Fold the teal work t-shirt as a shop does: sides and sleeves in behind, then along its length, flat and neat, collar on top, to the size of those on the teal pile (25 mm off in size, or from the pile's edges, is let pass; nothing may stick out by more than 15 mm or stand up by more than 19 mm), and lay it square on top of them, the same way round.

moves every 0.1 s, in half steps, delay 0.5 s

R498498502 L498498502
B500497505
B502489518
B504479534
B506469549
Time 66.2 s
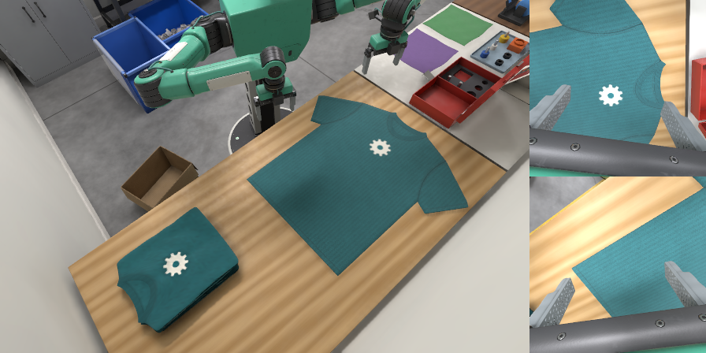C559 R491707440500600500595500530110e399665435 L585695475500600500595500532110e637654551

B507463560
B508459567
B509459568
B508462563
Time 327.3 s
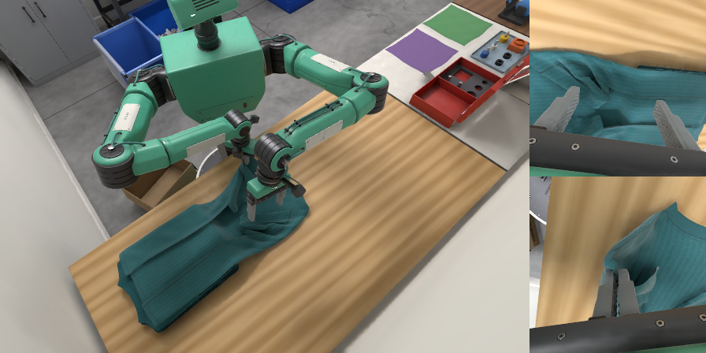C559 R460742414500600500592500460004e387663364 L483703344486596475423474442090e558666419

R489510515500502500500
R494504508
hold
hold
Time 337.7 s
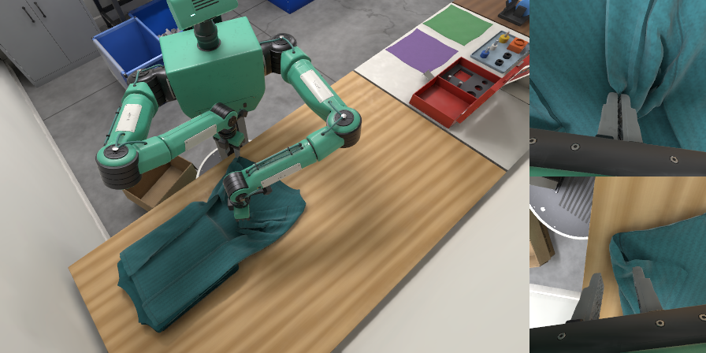C559 R448748428499600500587501451036e389664364 L461758365500600499507499400002e543687406

R502498496 L537446490500492500500
R502498496 L537454486500492498500
R502500496 L537462482500492498500
R502500494 L535474478500492500500
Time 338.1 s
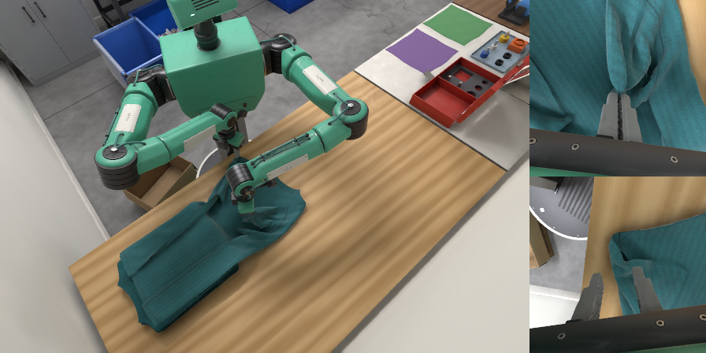C559 R448749427500600500587500451036e388664364 L467746364500600500511500401002e547680409

R504498494 L533486476500492500500
R507498490500502500500 L536496472500492500500
R509500486500504500500 L538500468498490500500e504500502
R511502481500504500500 L540500462498490500500
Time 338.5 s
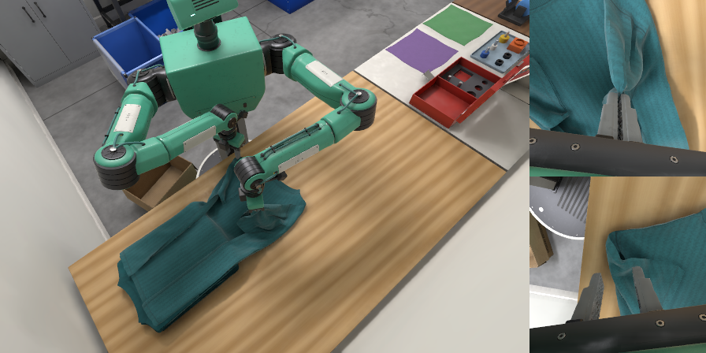C559 R448748426500600500587500451036e387664364 L474734362500600500516500401002e552675412

R513502479498504500500 L542500458500490500500
R515502477498504500500 L543502456500490500500
R517502475500504500500 L543502454498490500500
R517502475500504500500 L541500456498490498500
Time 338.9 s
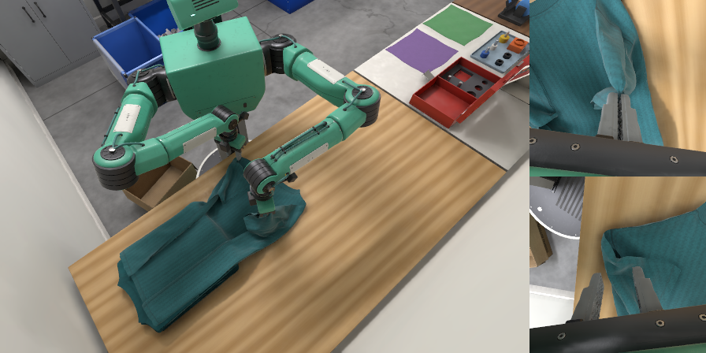C559 R449748424500600500587500451036e386665363 L482731356500600500521500402002e554674414

R515502475500504500500 L538500458500490498500
R513502477500506500500 L536504460500490500500e487506489
R513504479500508498500 L534508462498490500500e488506491
R513506479498508498500 L532518466498490500500e487510489
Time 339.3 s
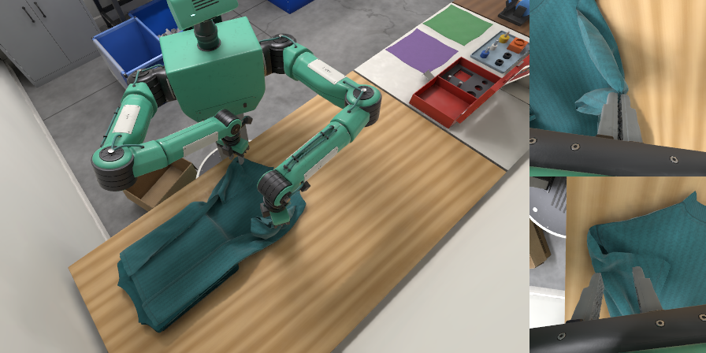C559 R452749419500600500586500448036e385665363 L491732347500600501529501404002e555675415

R513508479498508500500 L530528468500490500500
R513510479500510500500 L530534468500490500500
R513512479500510500500 L528540468498490500500
R509514480500510500500e500506498 L526542467498490500500
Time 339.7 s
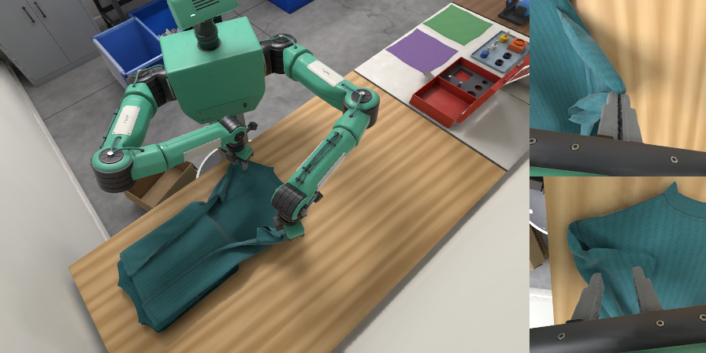C559 R456750414500600500584501445036e384667363 L500732337500600501536501407002e553676413

R509514484500510500500 L526544469500490498500
R507514486498510500500 L526542471
R505516488498508500500 L524542473498496500500
R503516490500508500500 L521536475
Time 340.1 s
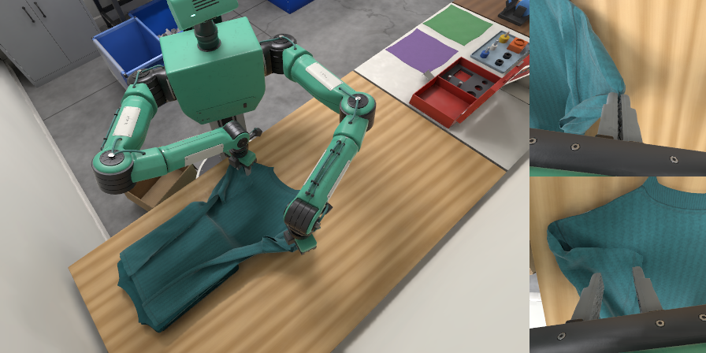C559 R459752409500600500580500440036e384668362 L508738330500600501542501409002e551679412

R502514492500508500500 L517532479
R500510494500506498500 L511522485
R500508498 L508516492
R500504500500502500500 L502506498
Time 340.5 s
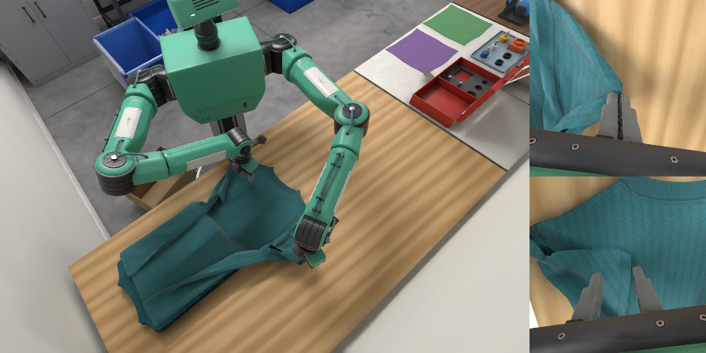C559 R461755404500600500575500434036e385670362 L513748323500600501548500412002e547685409

R500500502
L500498502
hold
hold
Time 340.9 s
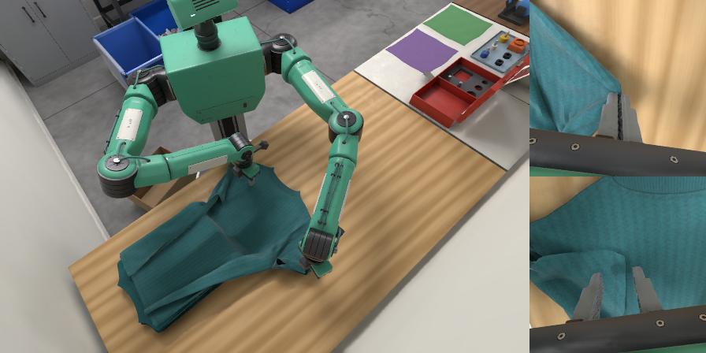C559 R462758402500600500571500430036e385672362 L518756318500600500549500413002e543690407

hold
hold
hold
hold
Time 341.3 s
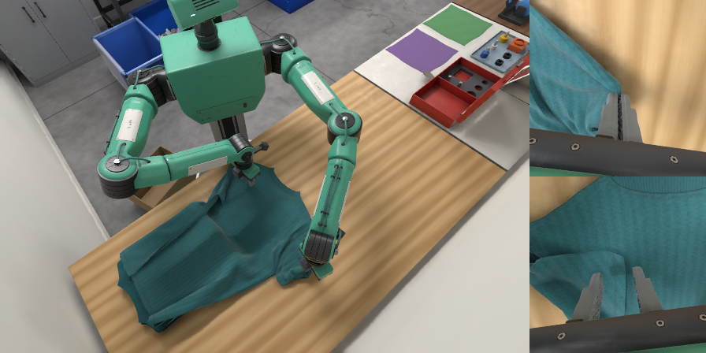C559 R462759402500600500571500429036e385673362 L518757317500600500549500413002e543691406

hold
hold
hold
hold
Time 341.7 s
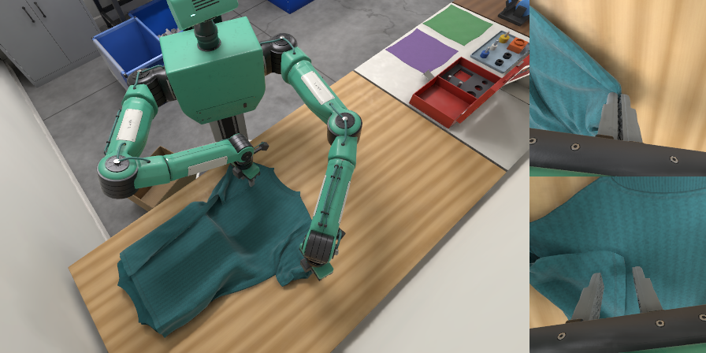C559 R462759402500600500571500429036e385673362 L518757317500600500549500413002e543691406

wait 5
R496502500500502500500
R494508500500504500500
R492510500498506500500
R492510498498506500500
R494510498500506500500
R494510500500506500500
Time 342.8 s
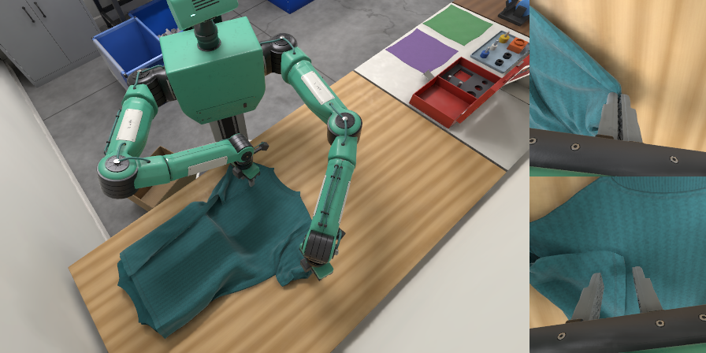C559 R462759402500600500571500429036e385673362 L518757317500600500549500413002e543691406

hold
hold
hold
R498500500
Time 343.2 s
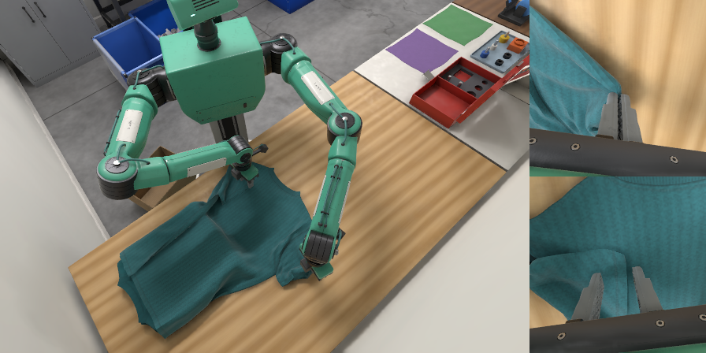C559 R460761401500600500568500427036e384674361 L518757317500600500549500413002e543691406

R498504500
R500508502
R500508502
R500508502
R500508502
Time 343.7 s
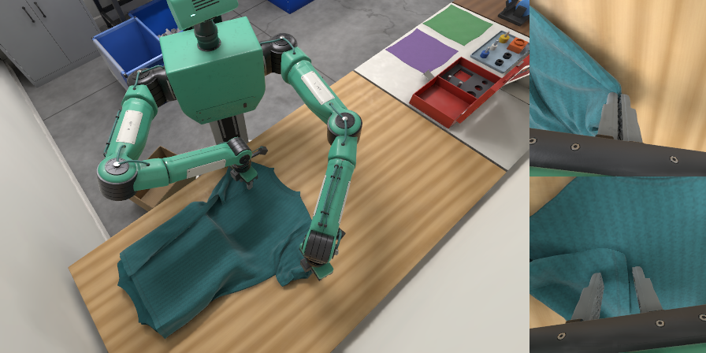C559 R460763401500600500566500425036e383675361 L518757317500600500549500413002e543691406

R500508502
R498508502
R498508502
R500506502
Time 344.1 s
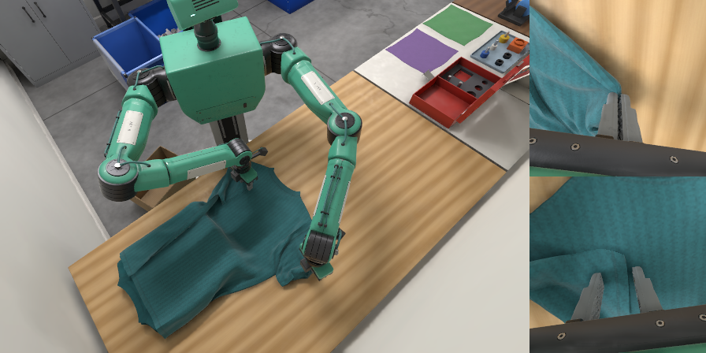C559 R460764401500600500566500425036e383676361 L518757317500600500549500413002e543691406

R500508502
R500498502
hold
hold
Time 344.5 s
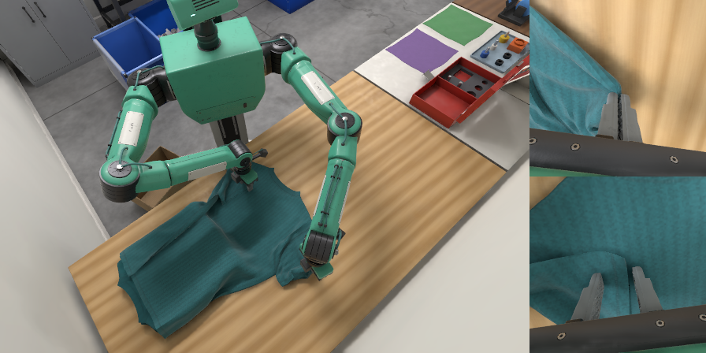C559 R460766401500600500566500425036e384677361 L518757317500600500549500413002e543691406

hold
hold
hold
R498500504500500500492
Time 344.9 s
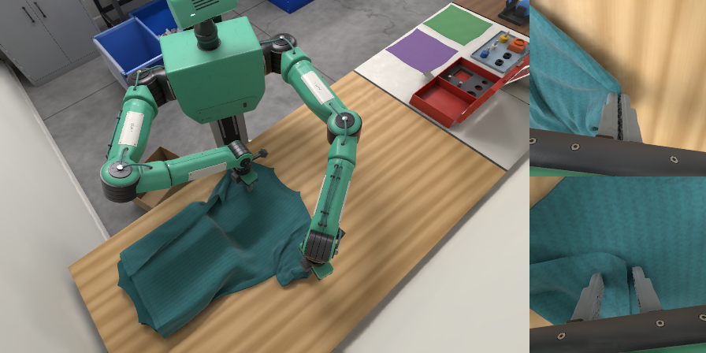C559 R460767401500600500566500425036e384677361 L518757317500600500549500413002e543691406

R496500506
R496500506
R496500506500500500492
R496500506
R496500506500500500496
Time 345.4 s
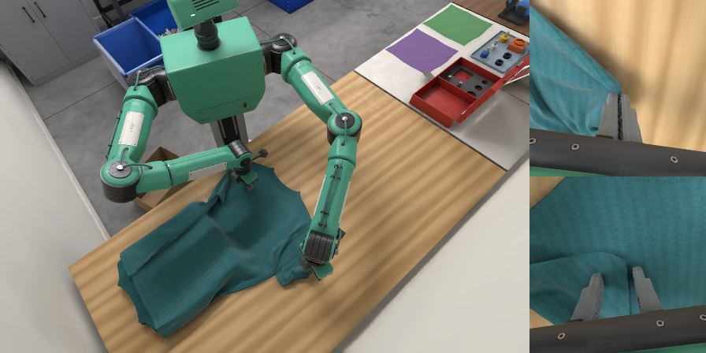C559 R460767401500600500566500425036e384678361 L518757317500600500549500413002e543691406

R496500506
R496500506500500498495
R496500506
R496500506500500500496
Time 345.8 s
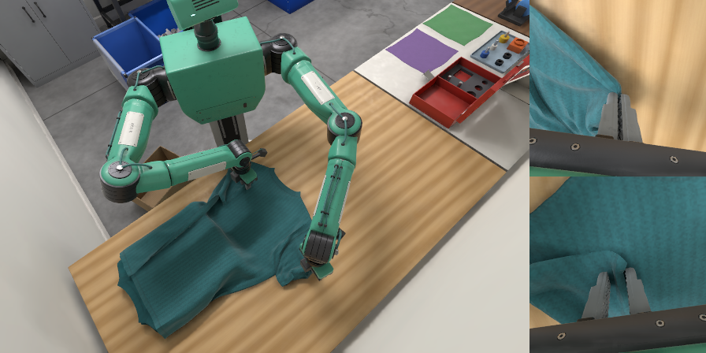C559 R459767402500600500566500425020e384678361 L518757317500600500549500413002e543691406

R494500508
R493498510498500500497
hold
R498500504500500500500
